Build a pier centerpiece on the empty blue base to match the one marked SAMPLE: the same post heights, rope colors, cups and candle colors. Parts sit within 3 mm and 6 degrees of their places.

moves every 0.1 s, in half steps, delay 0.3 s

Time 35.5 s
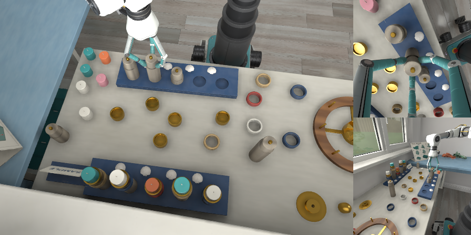C568 R474665366502600500592498538030t500480698i519511699m480512699e412579428

hold
Rt500511497i484491495m516490495
R502500501500498500500t500501500i500500501m500500501
Rt500499500i501500500m499500500
R502500501500500500500t500499500i501501500m499501500
R503498502t500498499i501501499m499501499
R503494502t500498500i502501500m498501500
R503482502t500492501i507504500m494503500
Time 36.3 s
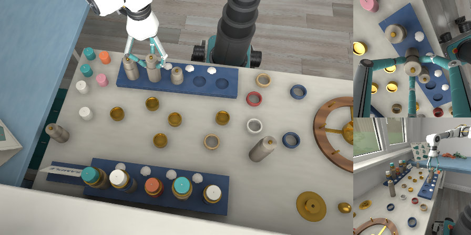C568 R474666366502600500592498539034t500478699i521512700m478513700e412579428

R502464501t500492501
R500432500500498500500
R496406495500496500500t500498500
R479406484501492503500t500499500
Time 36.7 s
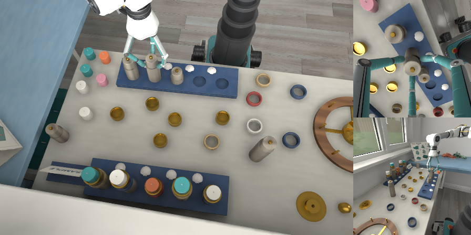C568 R474665366502600501592498539045t500472699i525515699m474515700e412579428

R457426470502490504500
R430464450503486507500
R406492432503484507500
R390512423503484507500
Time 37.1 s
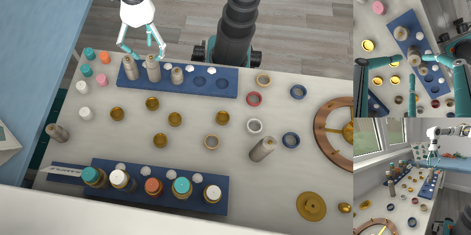C568 R472651364502600500591498541051t500468699i528516699m472516700e412577430

R382520417502482508500
R380524416502482508500
R380524416500482507500
R380524416500482507500
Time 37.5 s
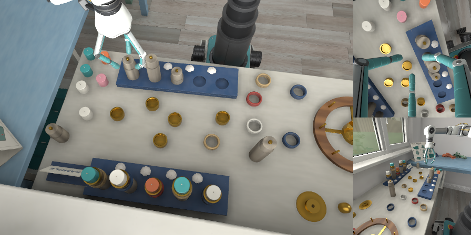C568 R457650353499600503587500549052t500468699i528516699m472516700e412576428

R380522416499482509500
R380522416501482510500
R381522415501482510500e516470434
R381522415501482510500
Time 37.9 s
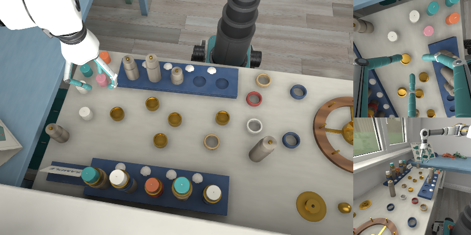C568 R437654340496600504582502557052t500468699i528516699m472516700e413576423

R380520416499482509500
R386524422499482509500
R399530431500484507500
R430534450498488506500
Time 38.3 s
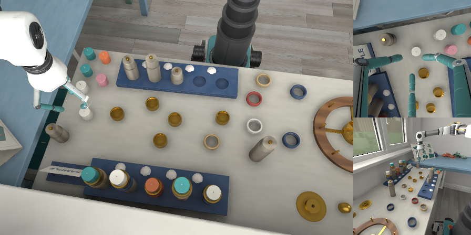C568 R417659325491600504575504566052t500468699i528516699m472516700e415573412

R462534471498492506500
R485524490
hold
hold
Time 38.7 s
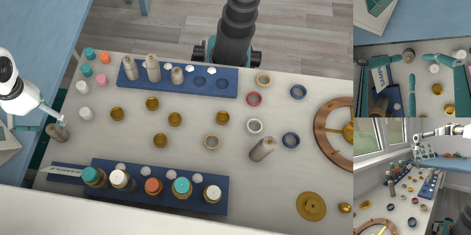C568 R401664314488599504570505572052t500468699i528516699m472516700e419574400

R503498502
hold
hold
hold
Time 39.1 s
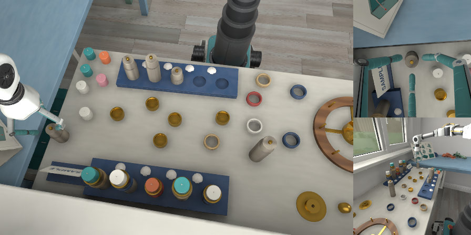C568 R400667313486599503569507572052t500468699i528516699m472516700e420575399

hold
R503496502
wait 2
R503526502
R503554499t500502500i498498500m502498500
R502566501t500504500i496497500m504497500
R503556499t500507500i494496500m507496500
R503532502498498499500t500510500i491495500m509495500
Rt500505499i493496498m508496498
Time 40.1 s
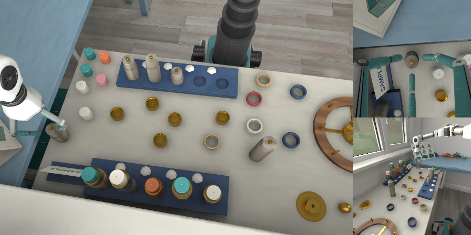C568 R400670314486599503569507572051t500468699i528516699m472516700e420576398

Rt500499500i499500500m501500500
R501500503500502500500t500508498i489494497m510494497
R502498501t500519495i478488493m522488493
R502494501t500526491i469482487m531482487
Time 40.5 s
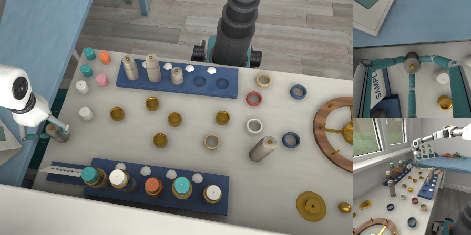C568 R400677313487599503568507573034t500476699i521512699m480511700e420579397

R503482502
R505466503t500523492i470481487m530481487
R521442508499504502500e496474510
R542424515500506500500
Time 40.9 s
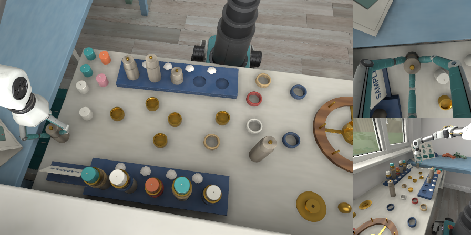C568 R400678313487599503569507572031t500478699i519512699m481511699e421579397

R578428526500510500500
R608444536500510500500
R630466545500512500500
R639480546502512501500
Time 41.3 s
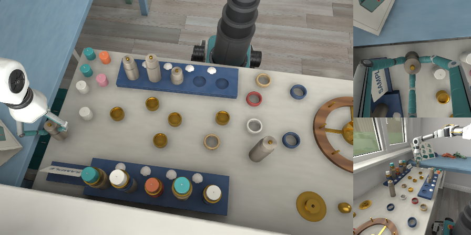C568 R402671314487599503570507571030t500479698i519512699m481512699e420576399

R642488548503512499500
R642492548501512498500e501488503
R642492548501512498500
R644492549501512498500
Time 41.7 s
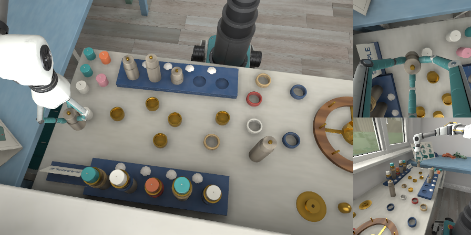C568 R421664320486599503574508567030t500479698i519512699m482512699e418572404

R644494549501512498500
R642496548501512498500
R642494548501512498500e518486461
R642492548501512498500e523480453
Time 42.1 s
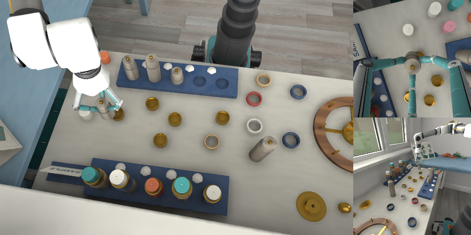C568 R444663328487599504578508562030t500479698i519512699m482512699e418570404

R642492548501512498500i471480487m529480487
R642492548501512498500
R642494548501512498500
R642494548501512498500
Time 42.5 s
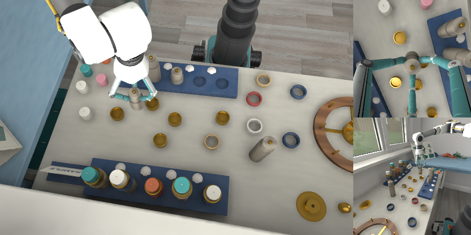C568 R467663336487599505582508556030t500479698i519512699m482512699e421568398

R642494548501512498500e558484421
R642494548501512498500e567480417
R642494548501512498500
R642496548500512500500
